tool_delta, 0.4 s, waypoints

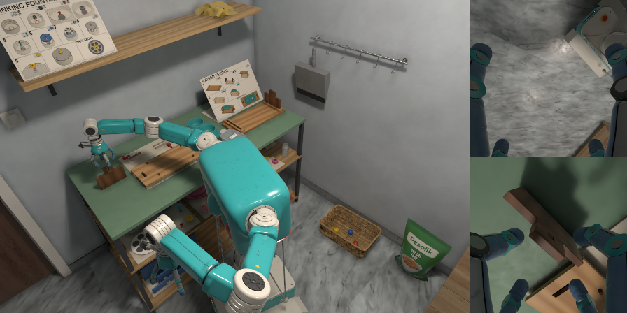R -744 1014 1245, -1 100 0, 74 0 67, 65, tips 0 -39 123, 39 0 123, 0 39 123, -39 0 123. L -258 916 547, 0 100 0, -40 0 92, 126, tips 0 73 123, 73 0 123, 0 -73 123, -73 0 123. Base. Camera 1167, -5 64 77, 100 7 0

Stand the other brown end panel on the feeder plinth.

R502498532500500502489t500506500i491500499m500492499r508500499 L500500500 B500500500
